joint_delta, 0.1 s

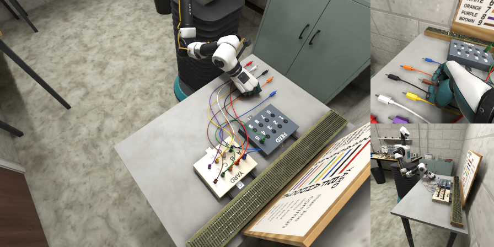R joints 27 21 107 41 -85 23, 562 -238 1, 1 47 -88, 100 -3 0, 5, tips 18 32 107, 18 62 108, 7 43 74, -10 40 66, -21 39 60. Torso joints 270. Base. Camera 829 -791 694, -40 26 -88, 62 78 -5

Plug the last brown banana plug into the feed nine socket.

R493497493496512492501t500500500i500500500m500500499r500500500l500500500 B500500500
